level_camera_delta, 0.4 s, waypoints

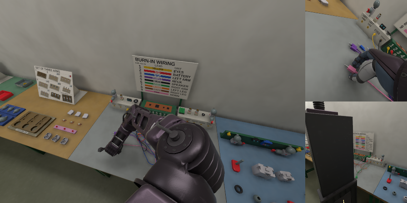R -240 778 332, -10 99 0, 0 0 100, 26, tips 12 20 105, 20 59 105, 6 58 105, -8 33 56, -18 33 50. Base. Head -60 46. Camera 793, 0 72 69, 100 0 0

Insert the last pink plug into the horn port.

R500503500500500500497t500503500i500498500m499498501r500500499l500500499 B500500500 E501500
